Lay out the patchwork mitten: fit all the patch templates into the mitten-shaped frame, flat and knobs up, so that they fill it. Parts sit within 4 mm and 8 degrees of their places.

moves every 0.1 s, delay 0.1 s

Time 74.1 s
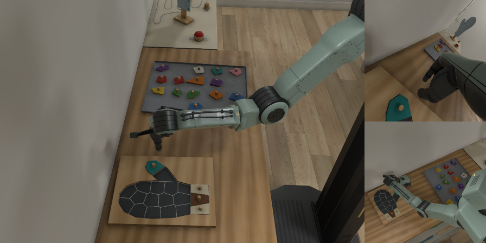C544 R477740479500600503485498599012t520534649i520578651m508553589r487548580e569690471

R510500558501493500500
R510500558501494500500
R510501558501494500500
R510500558501494501500
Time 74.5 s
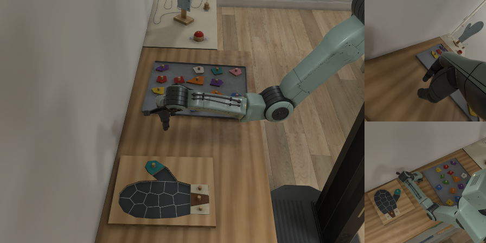C544 R482740505500600502475498597012t520534649i520578651m508553589r487548580e578700484

R510500558501494501500
R510499558501494500500
R511500557500494500500
R510500557500494500500
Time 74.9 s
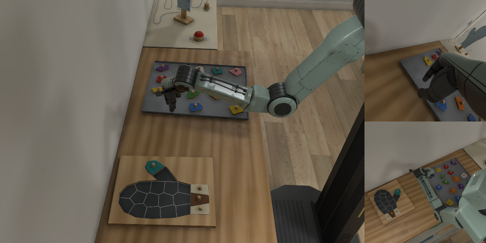C544 R487740528500600503467497594012t520534649i520578651m508553589r487548580e585704494

R510500555501494500500
R509500551501494501500
R507502542501495501500
R506502531501497500500
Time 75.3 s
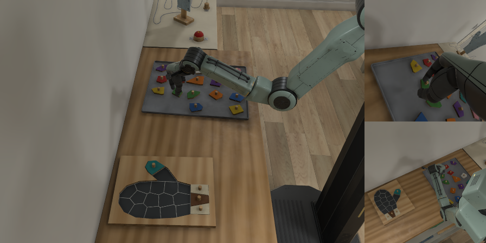C544 R492740555499600502457498590012t520534649i520578651m508553589r487548580e589705504

R504503520501498500500
R501504511
R501503504
R500501501
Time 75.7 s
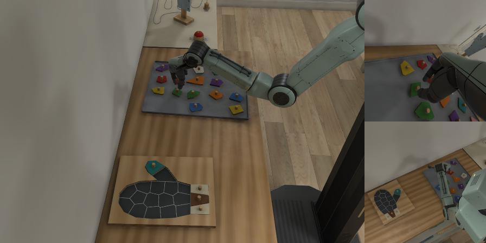C544 R494742565499600503453497588012t520534649i520578651m508553589r487548580e590705508

R500501500
hold
hold
R500506499499500500500t500504500i501495500
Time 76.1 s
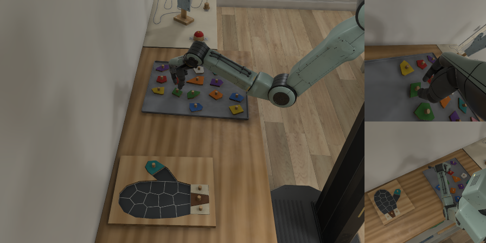C544 R494742566499600503453497588012t520534649i520578651m508553589r487548580e590705508

R500512499499500501500t500506500i501493500
R500515500i501493500
R500514500t500505500i501494500
R500510500t500505500
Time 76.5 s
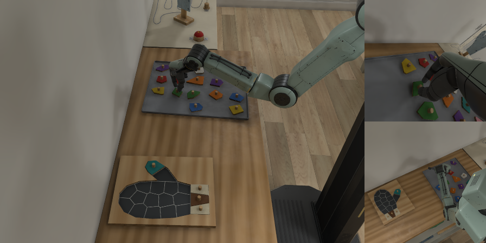C544 R494747565499600502453497588004t520539649i521572651m508553589r487548580e591705507

R500506500t500502499i500496499m500500499r500500499
R500503500t500502499i500496499m500500498r500501498
Rt500503499i500495499m500500497r500501497
hold
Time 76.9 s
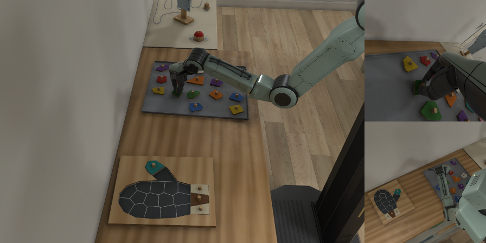C544 R494750565498600502453497588001t520541649i521569651m508553588r487548579e592706507

Rr500500498
Rm500500499
hold
Ri500497499
R500497500t500502500m500500501r500500501
R500491499
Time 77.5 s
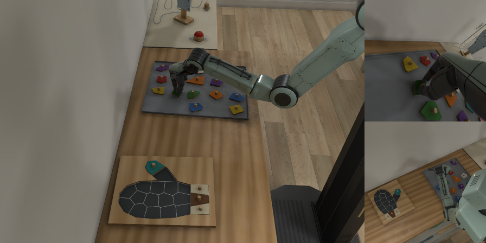C544 R494750565498600502453497588000t519541649i521569651m508553586r487549576e592706507

R500485496
R501482491500499500500r500500501
R502484478500497500500m500500501
R502488464500496500500
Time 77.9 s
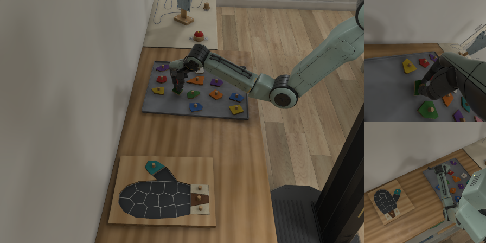C544 R494744563498600502453497588001t519541649i521568651m508553587r487549577e592706507

R503494451500495499500i500498499
R504497441499494499500
R504500438499494499500
R504500438499494500500
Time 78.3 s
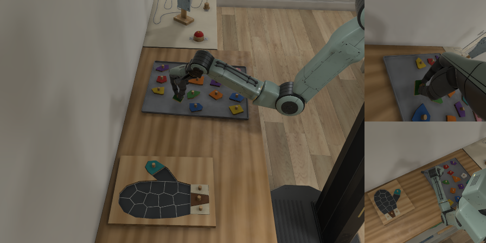C544 R495741546498600503447497585001t519541649i521569651m508553587r487549577e596709499

R504500437499494500500
R505501436499494499500
R504500437500494499500
R504500437499494500500
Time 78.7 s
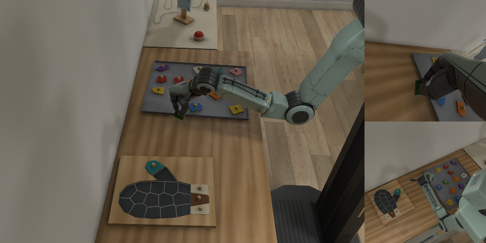C544 R497741515498600502439497579001t519541649i521569651m508553587r487549577e601711490

R504500437499493500500
R504500437499493499500
R504500437499494499500
R503500437499494500500
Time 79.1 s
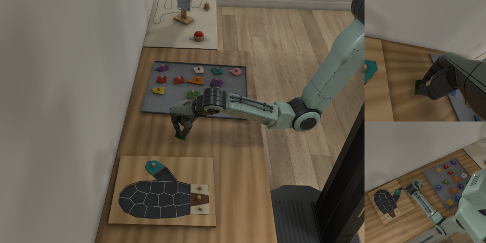C544 R498740487498600502432497573001t519541649i521569651m508553587r487549577e603712483

R504500437499494500500
R504500437499493499500
R504501441499494499500
R504502446499495500500
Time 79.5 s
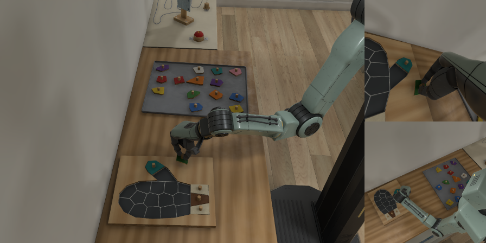C544 R499741459498600502425497566001t519541649i521569651m508553587r487549577e601710474

R503504456499495500500
R502506466499496500500
R501508479
R501508489499499500500
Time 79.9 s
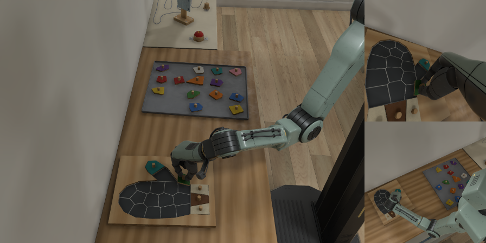C544 R500742439498600502421497561001t519541649i521569651m508553587r487549577e599708467

R500506496
R500504499
hold
R500501501
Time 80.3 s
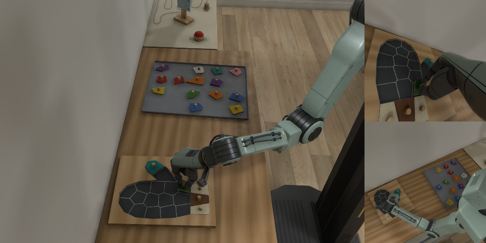C544 R500745436498600501420497560001t519541649i521569651m508553587r487549577e599708466

hold
hold
hold
R500502500500498499500
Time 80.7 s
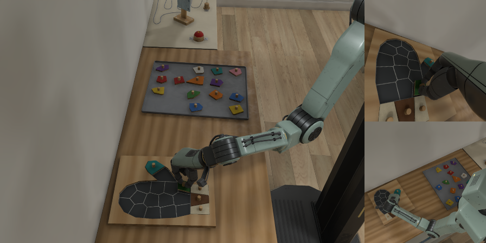C544 R500745436498600501420498560001t519541649i521569651m508553587r487549577e599708466

R499504500500497498500
R499505501500498498500
R499505501
R500504500
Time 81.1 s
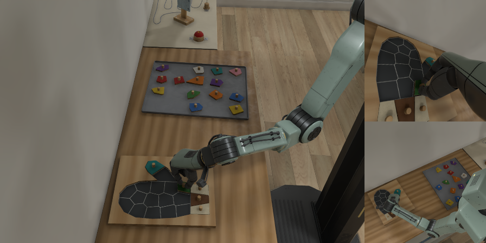C544 R500747437500600501418500558001t519541649i521569651m508553587r487549577e599708467

R501503500
R501502501
R501501501
R501501501t500501500i500499500
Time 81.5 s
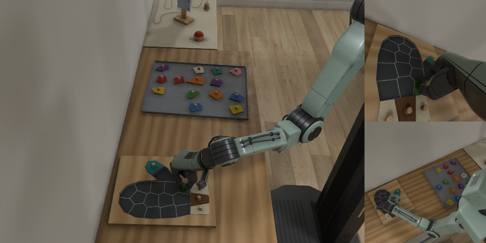C544 R501749437500600501418500558001t519541649i521569651m508553587r487549577e599708467

Rt500499500i500501500
R500501500
Rt500499500i500501500
Rt500498500i500501500
Rt500496500i499504500
Rt500494500i499506500
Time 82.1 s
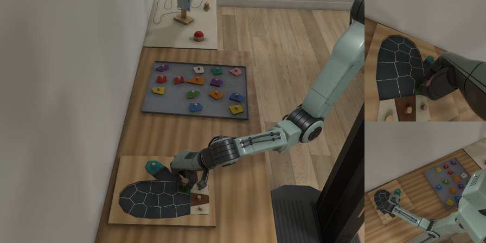C544 R501749437500600501418500558003t519540649i521570651m508553587r487549577e600708467

Rt500494500i499505500
R500499500t500498500i500501500
R500496500t501498500i500502500m500500501r500500501
R500492501t501500500i500503500
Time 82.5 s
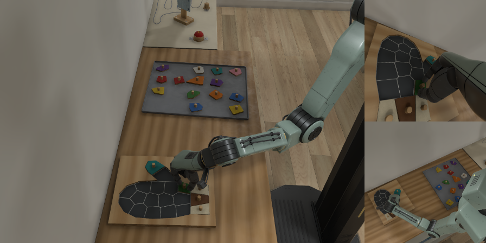C544 R501749437500600501418500558011t519534649i521575651m508553588r487549577e600708467

R500487504m500500502r500500502
R499484509500502500500
R499486521500506500500t500501499
R498490534500509500500
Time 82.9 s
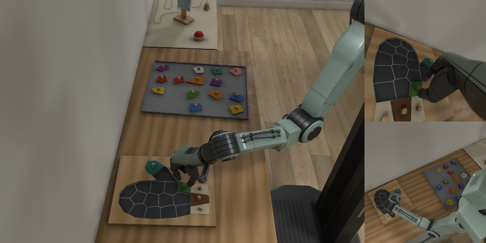C544 R501744439500600501419499559012t520534649i521578651m508553589r487549579e599708467

R498495547500511500500
R497498556500513500500
R497500560501515500500
R497500560501515500500
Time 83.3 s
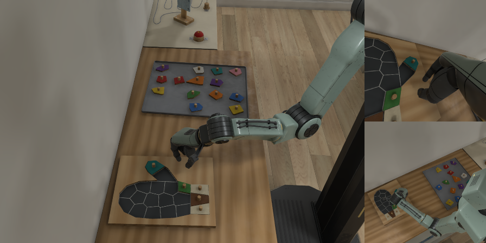C544 R500741458500600500430500571012t520535648i521578651m508553590r487549580e599709473

R496500559501515500500
R496500559501515500500
R497500560501515500500
R497500560501515501500
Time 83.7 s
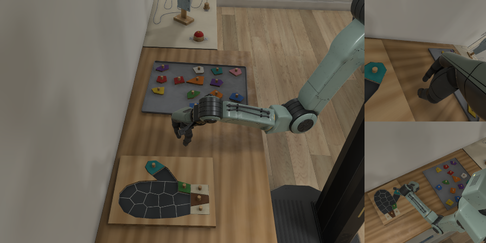C544 R499741482500600500446500584012t520535648i521578651m508553590r487549580e598710480

R496500559501516501500
R496500559501516500500
R496500559502515500500
R497500559502515500500
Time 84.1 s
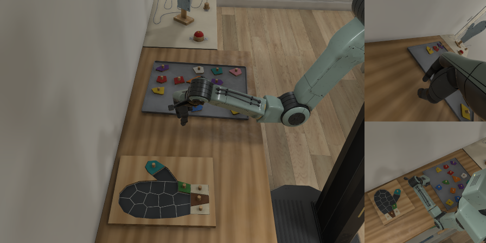C544 R498741512500600500470500595012t520535648i521578651m508553590r487549580e594708488

R497499560501515500500
R496499560501515500500
R496499560501515500500
R496500559501515501500
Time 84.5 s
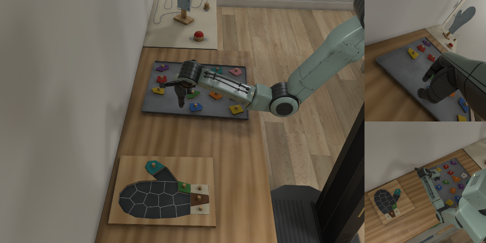C544 R497741538501600501493499600012t520535648i521578651m508553590r487549580e586704496

R496500559502515501500
R496499559502514500500
R496499556501514500500
R497500551501513500500
